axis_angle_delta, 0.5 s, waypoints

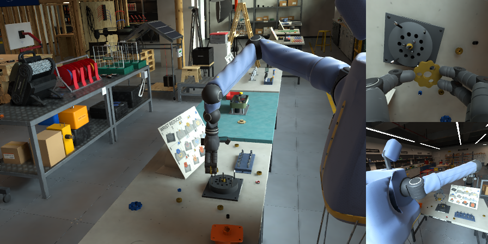R 629 -231 130, 1 5 -100, -18 98 4, 46, tips 0 -36 161, 15 33 161, -15 33 161. Base. Camera 282 1133 871, 31 -89 -33, -95 -31 -5

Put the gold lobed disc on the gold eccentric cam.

position: -4.1 -6.2 -5.2; rotation: 0.09 0.10 -0.99 8.8; gripper: 3.1; thumb: 0.0 1.8 -0.8; index: 0.0 -1.3 -0.5; middle: 0.0 -1.2 -0.5
base: 0.0 0.0 0.0
